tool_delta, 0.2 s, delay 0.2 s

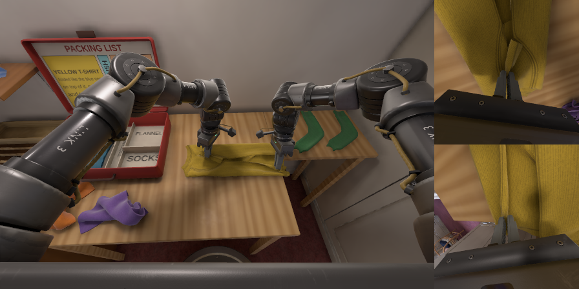R 247 602 364, 1 91 -42, -3 42 91, 6. L -39 594 417, -9 98 -18, -40 -20 -89, 5. Base. Head 0 52. Camera 626, 0 79 62, 100 0 0

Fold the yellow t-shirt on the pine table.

R499504498473499500513 L500494502511500501513 B500500500
